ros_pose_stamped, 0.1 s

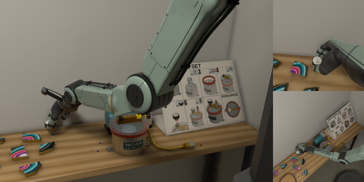R 758 141 56, 28 41 -87, 87 -50 4, 35, tips 19 28 149, 31 82 150, 9 82 150, -13 49 72. Camera -235 414 578, 77 -53 -36, -56 -83 3
pose: {position: {x: 0.7581, y: 0.1412, z: 0.0557}, orientation: {x: -0.834, y: -0.488, z: -0.231, w: 0.112}}
gripper: {position: 0.0348}
thumb: {thumb_x: 0.0192, thumb_y: 0.0280, thumb_z: 0.1486}
index: {index_x: 0.0315, index_y: 0.0817, index_z: 0.1500}
middle: {middle_x: 0.0085, middle_y: 0.0823, middle_z: 0.1495}
ring: {ring_x: -0.0134, ring_y: 0.0491, ring_z: 0.0718}

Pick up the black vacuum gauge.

pose: {position: {x: 0.7584, y: 0.1413, z: 0.0662}, orientation: {x: -0.834, y: -0.488, z: -0.231, w: 0.113}}
gripper: {position: 0.0201}
thumb: {thumb_x: 0.0227, thumb_y: 0.0655, thumb_z: 0.1363}
index: {index_x: 0.0286, index_y: 0.0620, index_z: 0.1441}
middle: {middle_x: 0.0076, middle_y: 0.0639, middle_z: 0.1427}
ring: {ring_x: -0.0134, ring_y: 0.0498, ring_z: 0.0693}
